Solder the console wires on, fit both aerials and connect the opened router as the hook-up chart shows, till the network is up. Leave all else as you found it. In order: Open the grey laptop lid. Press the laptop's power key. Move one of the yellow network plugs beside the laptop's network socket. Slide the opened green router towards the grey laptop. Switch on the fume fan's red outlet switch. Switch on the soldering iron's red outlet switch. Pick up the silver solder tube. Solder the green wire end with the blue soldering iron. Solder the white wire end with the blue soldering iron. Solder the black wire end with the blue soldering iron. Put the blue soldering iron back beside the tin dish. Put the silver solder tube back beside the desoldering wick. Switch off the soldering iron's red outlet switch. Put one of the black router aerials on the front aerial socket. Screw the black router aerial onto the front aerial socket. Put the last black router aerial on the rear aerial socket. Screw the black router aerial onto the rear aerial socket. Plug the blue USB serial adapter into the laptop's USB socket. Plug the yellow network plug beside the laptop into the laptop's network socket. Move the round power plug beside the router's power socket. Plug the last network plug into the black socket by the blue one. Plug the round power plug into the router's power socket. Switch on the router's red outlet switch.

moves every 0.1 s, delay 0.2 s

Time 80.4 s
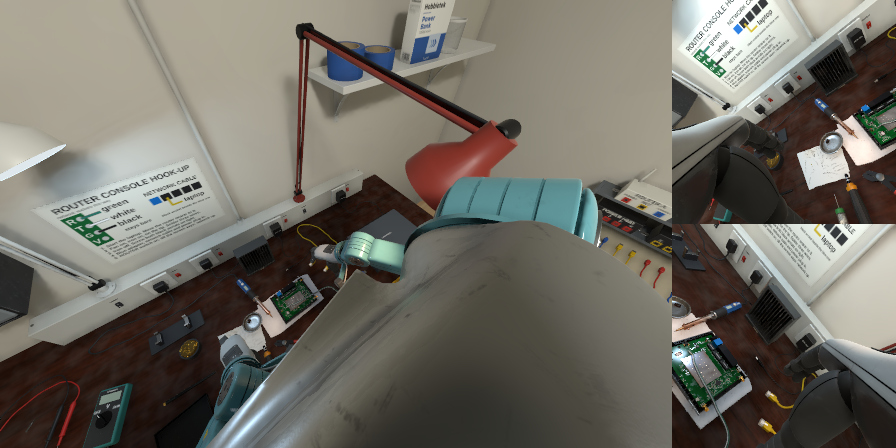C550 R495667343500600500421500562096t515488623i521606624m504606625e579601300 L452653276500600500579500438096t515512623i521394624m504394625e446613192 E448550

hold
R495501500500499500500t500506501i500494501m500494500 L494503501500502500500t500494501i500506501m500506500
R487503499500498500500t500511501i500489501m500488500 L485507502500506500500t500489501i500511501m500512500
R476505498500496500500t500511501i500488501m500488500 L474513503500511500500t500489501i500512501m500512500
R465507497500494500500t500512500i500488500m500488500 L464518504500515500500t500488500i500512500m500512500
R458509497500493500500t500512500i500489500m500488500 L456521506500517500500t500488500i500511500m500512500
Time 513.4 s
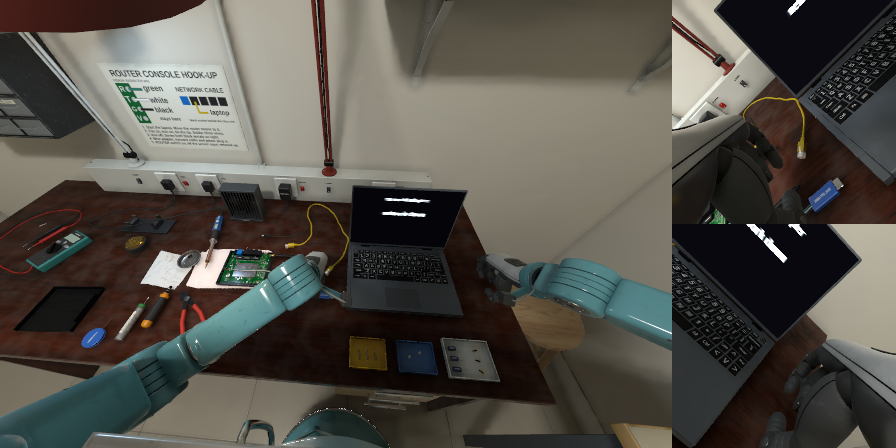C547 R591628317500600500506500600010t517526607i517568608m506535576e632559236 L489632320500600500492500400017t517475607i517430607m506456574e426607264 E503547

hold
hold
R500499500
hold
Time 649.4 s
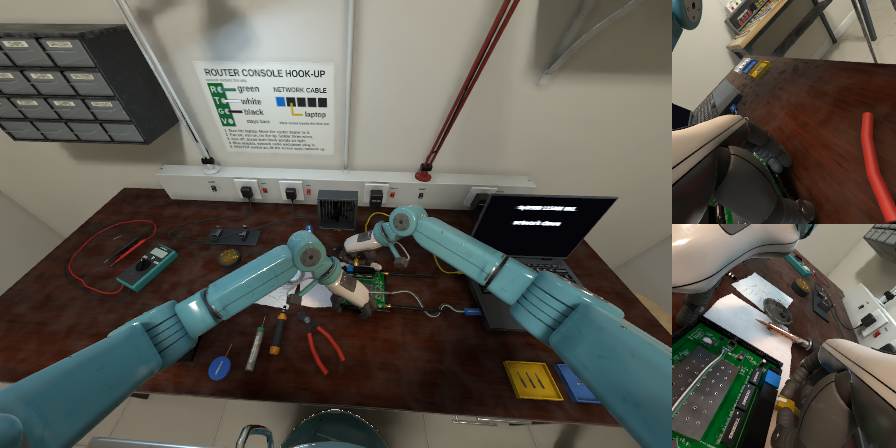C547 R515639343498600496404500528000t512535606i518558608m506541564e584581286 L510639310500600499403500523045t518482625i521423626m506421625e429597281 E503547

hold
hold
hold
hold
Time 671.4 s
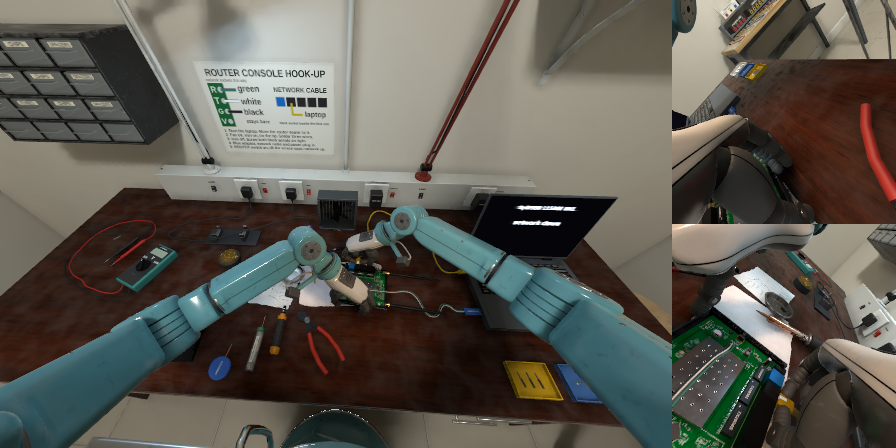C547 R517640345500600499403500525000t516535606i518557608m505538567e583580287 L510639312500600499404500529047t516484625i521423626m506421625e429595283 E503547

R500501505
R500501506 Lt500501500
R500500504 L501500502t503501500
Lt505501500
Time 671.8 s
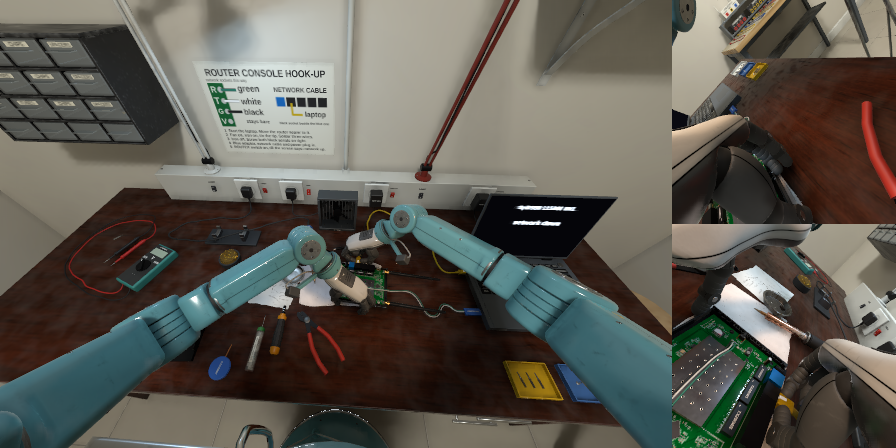C547 R517641347499600498403500525000t516535606i519557608m505538567e581580288 L510638313500600500404500528047t513485625i521423626m505422625e429595283 E503547

Lt502501500
Lt499500500
Lt497500500
hold
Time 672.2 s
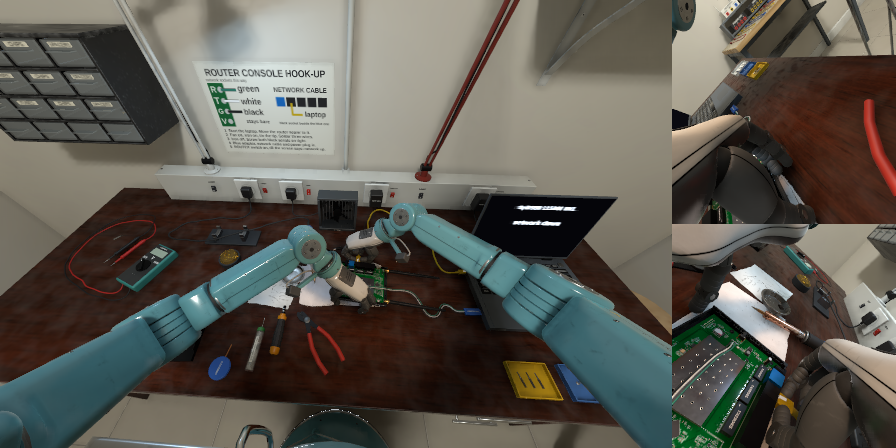C547 R517640348500600498403500525000t516535606i519557608m505538567e581579288 L510638313500600500404500528048t516485625i521423626m504423625e430595283 E503547

Rt504514493i503486491
Rt501506497i501494497
Rt500499500i501500500
Rt500499500i500501500
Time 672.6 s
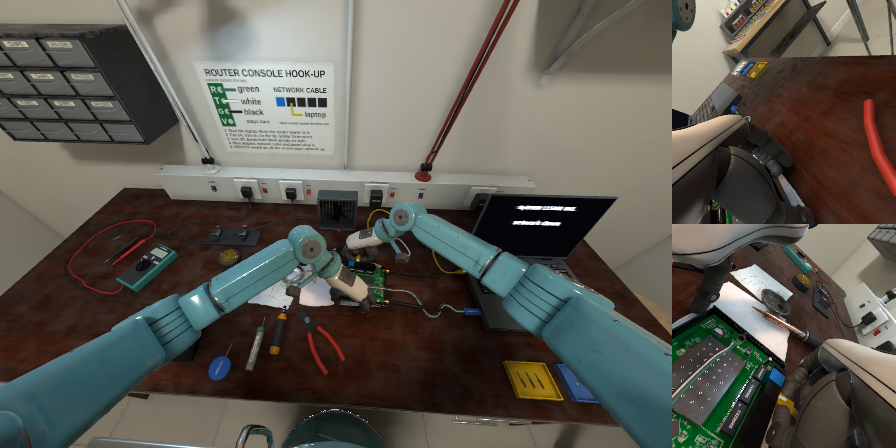C547 R517640348500600498403500525000t516535606i518557608m505538567e581579288 L510638313500600500404500528048t514485625i521423626m504423625e430595283 E503547

Rt500498500i500502500
Rt500497500i500502499
Rt500495500i500505500
Rt500495500i499506499m500503504
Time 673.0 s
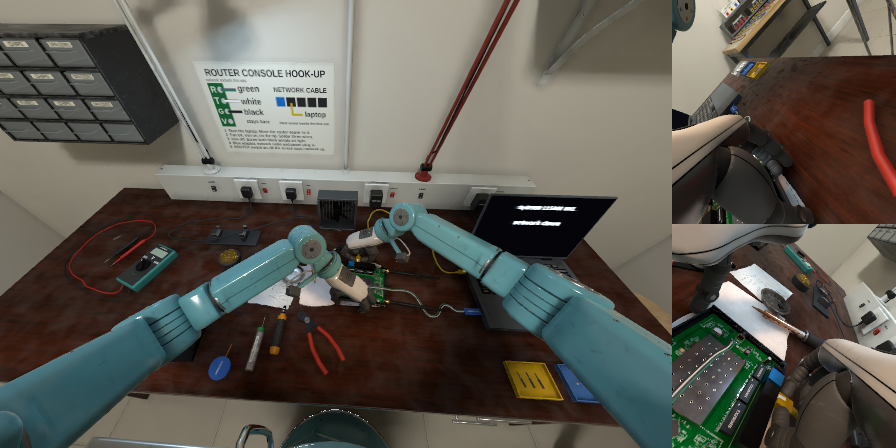C547 R517640348500600498403500525001t516533606i519559608m505538567e581579288 L510638313500600500404500528048t514485625i521423626m504423625e430595283 E503547

Rt501498500i499504500m501504505
Rt501501500m501504505
Rm501503504
R500500502500498500500t501501500
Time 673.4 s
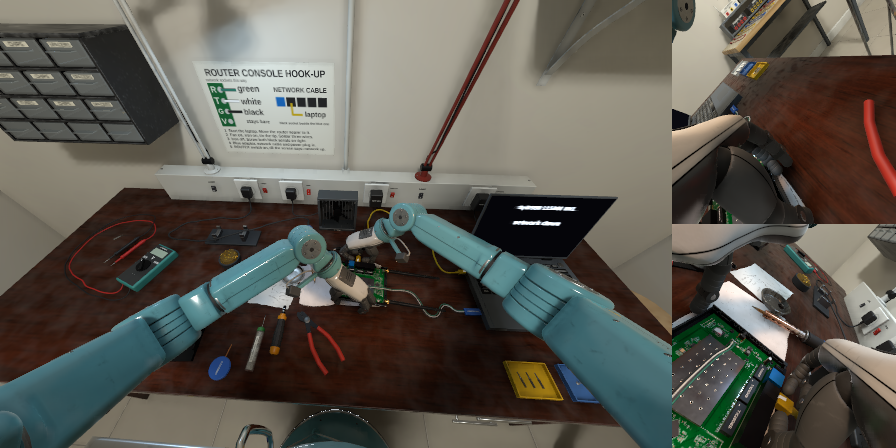C547 R517640348500600498403500525009t516528606i518564608m506541571e581579288 L510638313500600500404500528048t514485625i521423626m504423625e430595283 E503547

R501500504500495500500
R501500505500494500500
R500500504500494500500
hold
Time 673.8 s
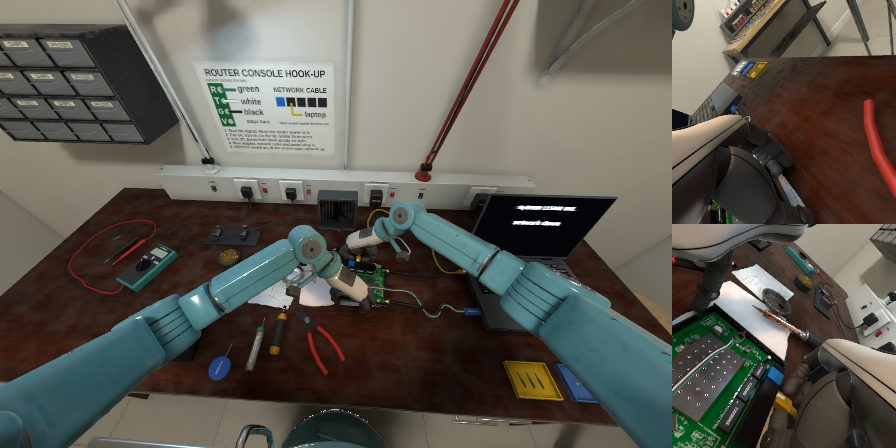C547 R517641349500600498402500521009t517529606i518565608m507543574e578579289 L510638313500600500404500528048t514485625i521423626m504423625e430595283 E503547

hold
hold
hold
hold
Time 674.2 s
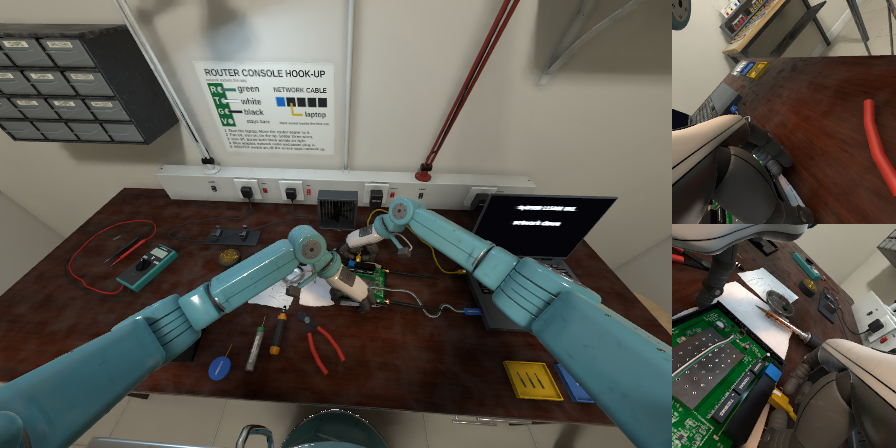C547 R517640349500600498401500517009t517529606i518565608m507543574e577578290 L510638313500600500404500528048t514485625i521423626m504423625e430595283 E503547

hold
hold
hold
hold
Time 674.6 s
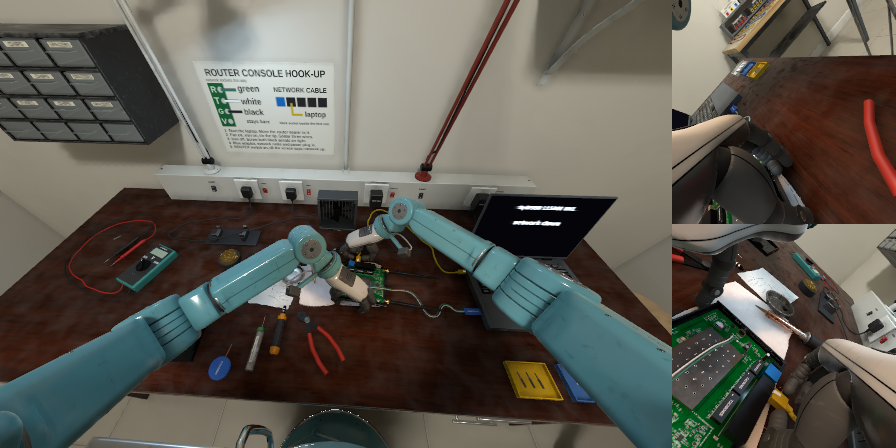C547 R517640350500600498401500517009t517529606i518565608m507543574e577578290 L510638313500600500404500528048t514485625i521423626m504423625e430595283 E503547

hold
hold
hold
hold
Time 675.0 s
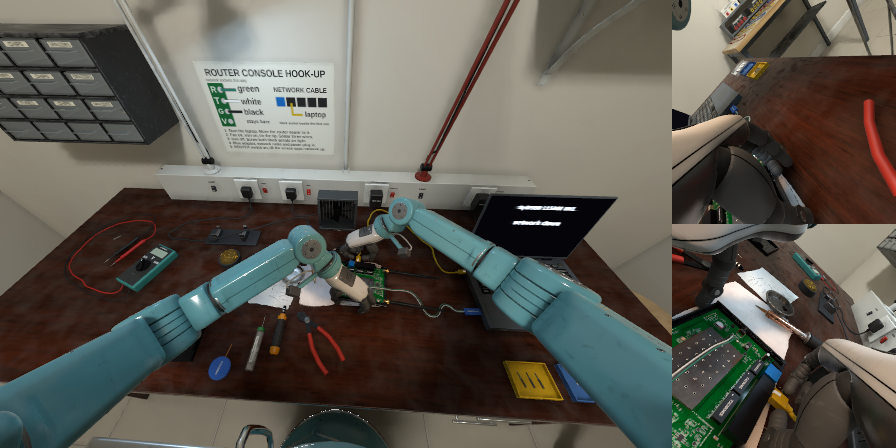C547 R517640349500600498401500517009t517529606i518565608m507543574e577578290 L510638313500600500404500528048t514485625i521423626m504423625e430595283 E503547

hold
hold
hold
hold
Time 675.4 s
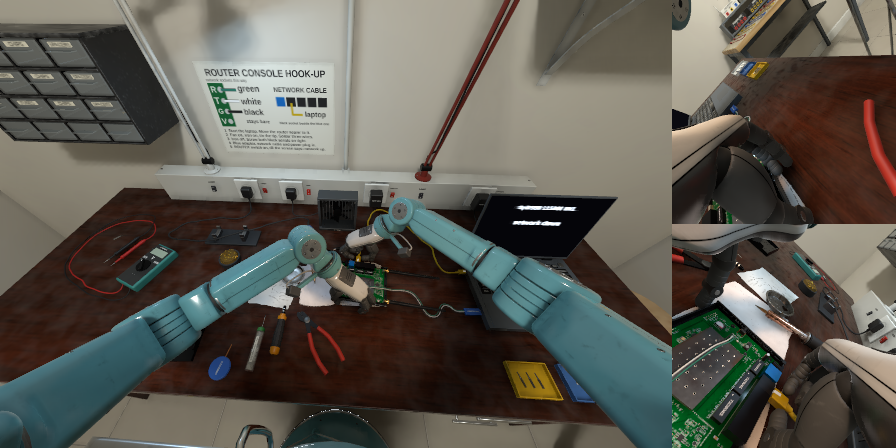C547 R517640349500600498401500517009t517529606i518565608m507543574e577578290 L510638313500600500404500528048t514485625i521423626m504423625e430595283 E503547

hold
hold
hold
Rt500502500i500497500
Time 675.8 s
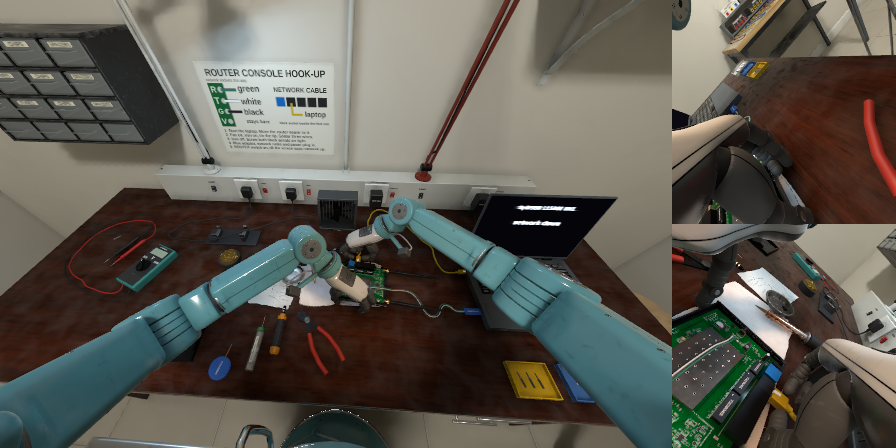C547 R517640349500600498401500517009t517529606i518565608m507543574e577578290 L510638313500600500404500528048t514485625i521423626m504423625e430595283 E503547

Rt500505500i500495500
Ri500495500
Ri501495500
Rt500497500i501495500
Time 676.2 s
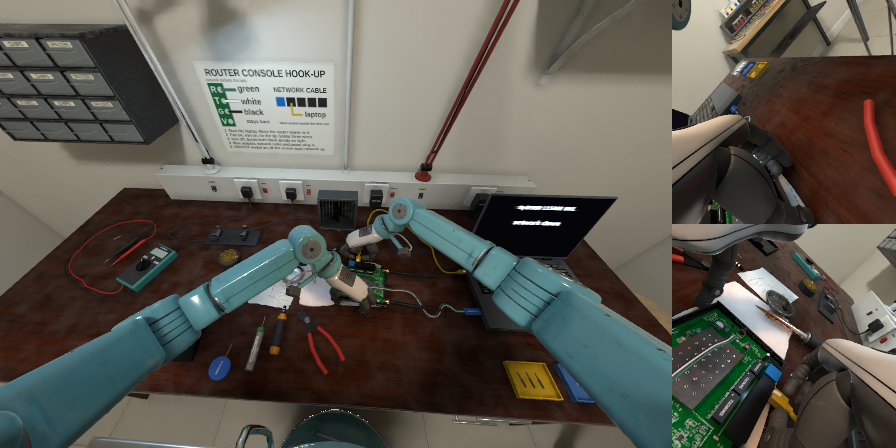C547 R517640349500600498401500517005t517532606i518561608m507543574e577578290 L510638313500600500404500528048t514485625i521423626m504423625e430595283 E503547

Rt500497500i500499500
Rt501504498i501495497m500501499
Rt501512495i502490493m500500497
Rt502517491i503485489
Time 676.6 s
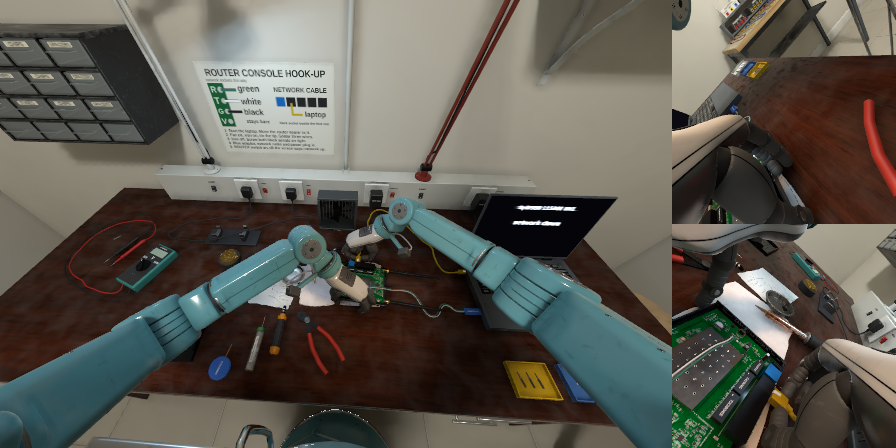C547 R517640350500600498401500517004t517531606i518558608m507543574e577578290 L510638313500600500404500528048t514485625i521423626m504422625e430595283 E503547

R500499500i503486491m500500497
Rt502516492i503484490m500500497
Rm500500497
Rm500500497
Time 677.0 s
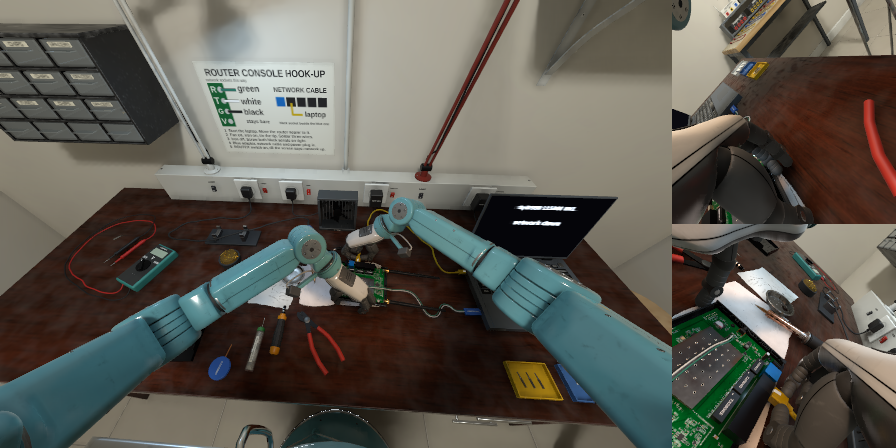C547 R517640349500600498401500517001t518535605i519557607m507543570e577578290 L510638313500600500404500528048t514485625i521423626m504422625e430595283 E503547

R500500500m500500497
R500500500500500500500
Rm500500497
hold
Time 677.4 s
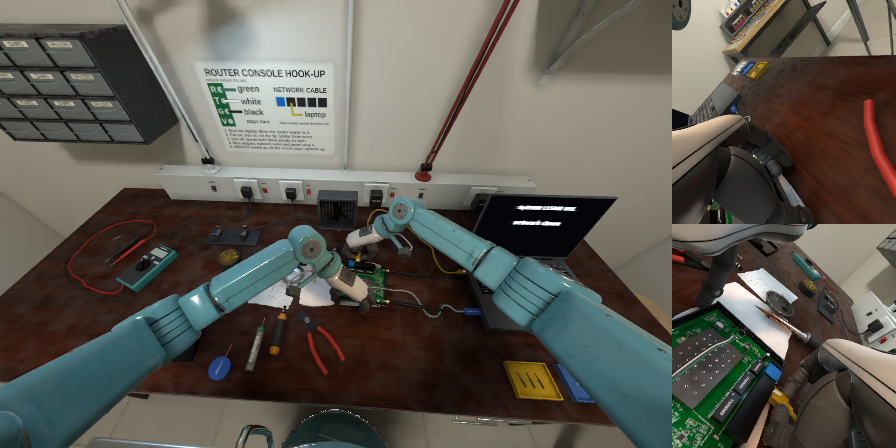C547 R517640349500600498401500516001t518535606i518557608m507543567e577578290 L510638313500600500404500528048t514485625i521423626m504422625e430595283 E503547

hold
Rm499499499
Rm499496501
hold
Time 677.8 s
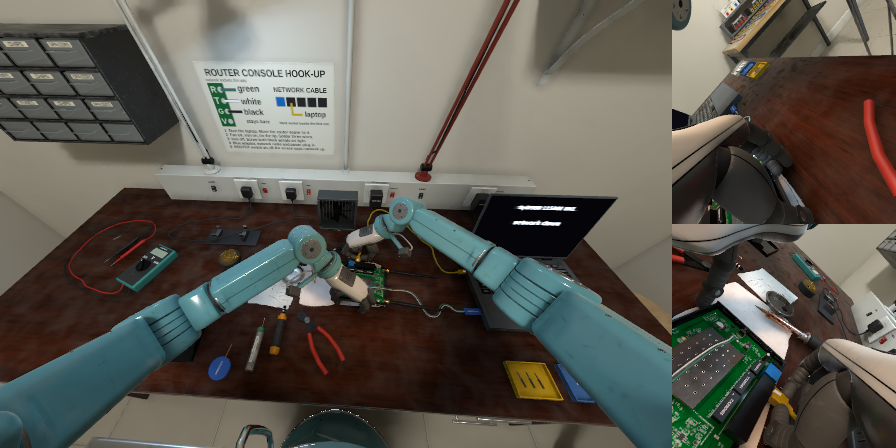C547 R517640349500600498401500516001t518535606i518557608m507543564e577578290 L510638313500600500404500528048t514485625i521423626m504422625e430595283 E503547

hold
hold
hold
hold
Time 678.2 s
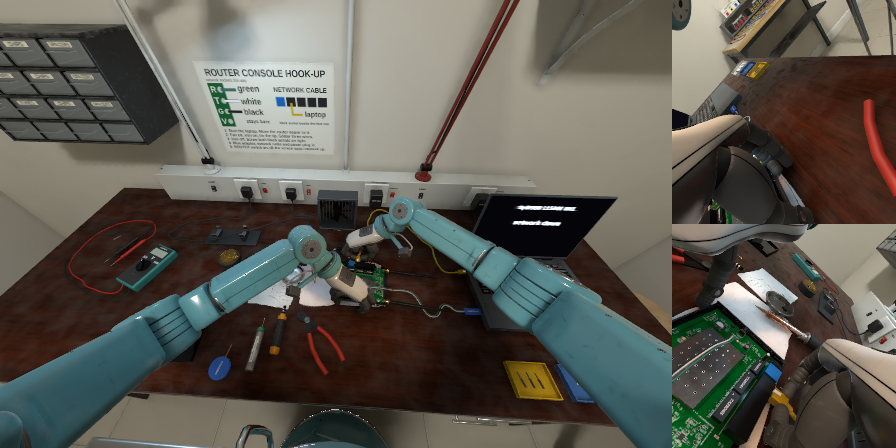C547 R517640349500600498401500516000t518535606i518557608m506540565e577578290 L510638313500600500404500528048t514485625i521423626m504422625e430595283 E503547

hold
hold
hold
hold
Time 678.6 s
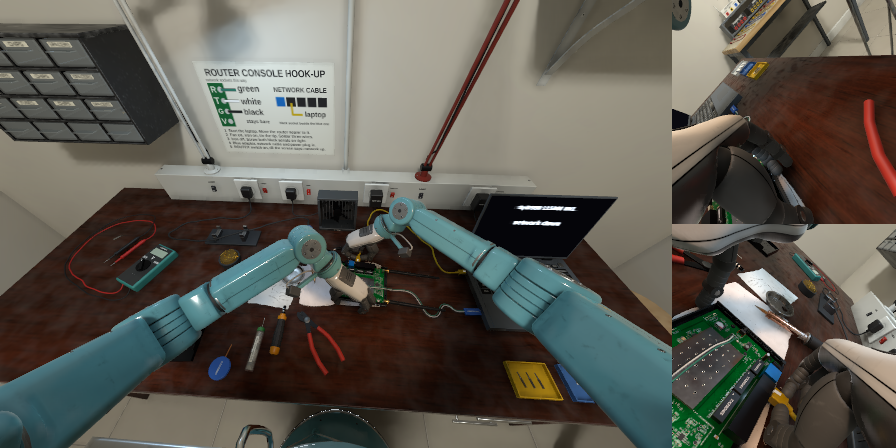C547 R517640349500600498401500516000t518535606i518557608m506539565e577578290 L510638313500600500404500528048t514485625i521423626m504422625e430595283 E503547

R501500499500504500500
R502500498500507500500
R502501497499506500500
R500501497499502500500
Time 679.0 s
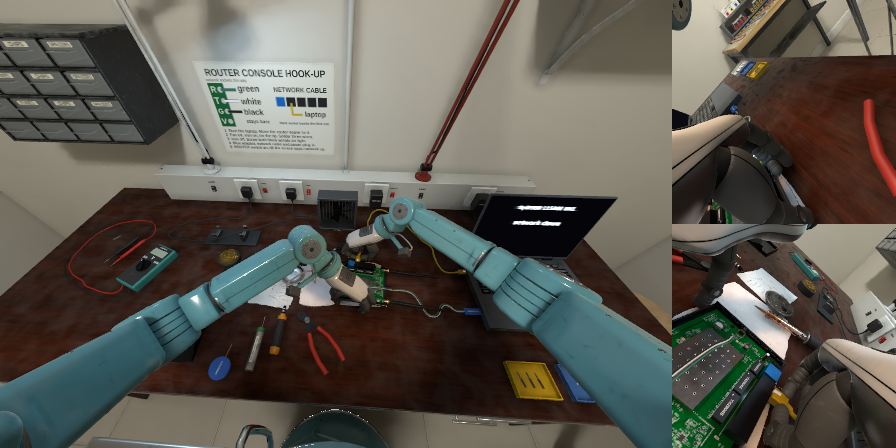C547 R518640349499600498402500520000t518535606i518557608m506539565e579579289 L510638313500600500404500528048t514485625i521423626m504422625e430595283 E503547

R497501497499498500500
R496501496500496500500
R497500496500497499500
R498500495499499499500 Lt500501500
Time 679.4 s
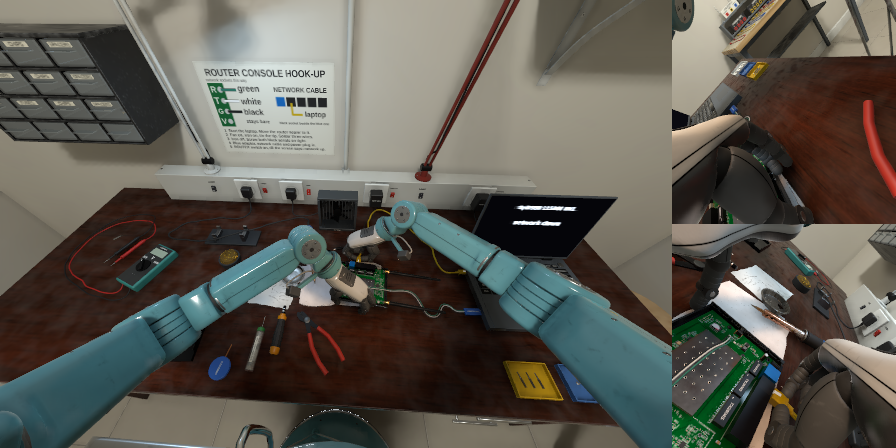C547 R518640349499600498402499521000t517535606i518557608m506539565e579579288 L510638313500600500404500528048t514485625i521423626m505422625e430595283 E503547

R499500495499503500500
R501500494499507500500
R502501494499509500500 Lt498500500
R502502494499509500500
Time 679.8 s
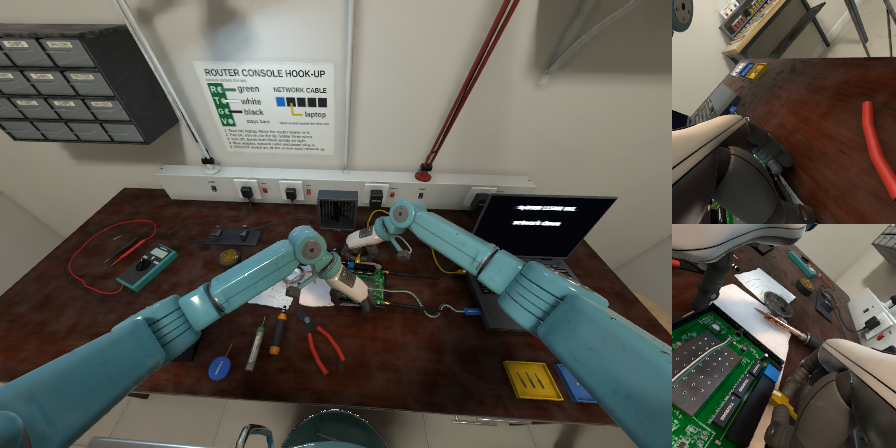C547 R517640348499600497403500523000t517535606i518557608m506539565e581579288 L510639313500600500404500529048t516485625i521423626m505422625e430595283 E503547

R500503494
R498503493499500499500
R496503493499495499500
R495502494499493500500
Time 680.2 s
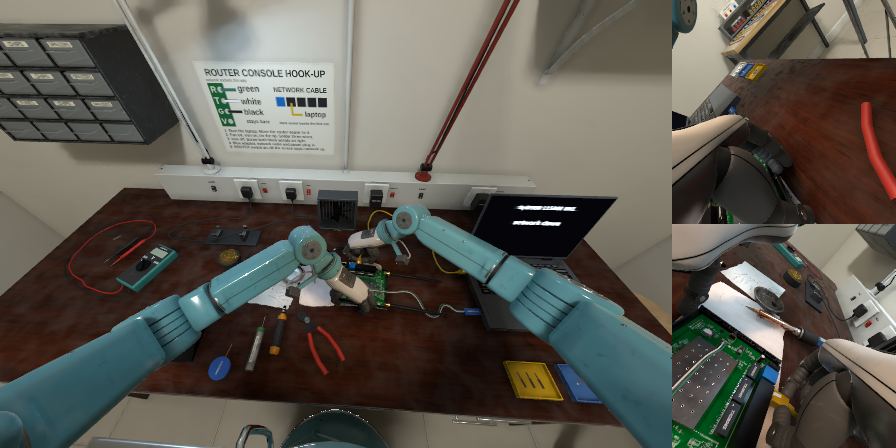C547 R518640347498600497405499532000t516535606i518558608m506539565e583580286 L510639312500600499404500529047t515485625i521423626m506421625e430595283 E503547

R497501494499496500500 Lt498501500
R499501494500500500500 Lt497501500
R499502495500501499500 Lt495501500
Lt494501500
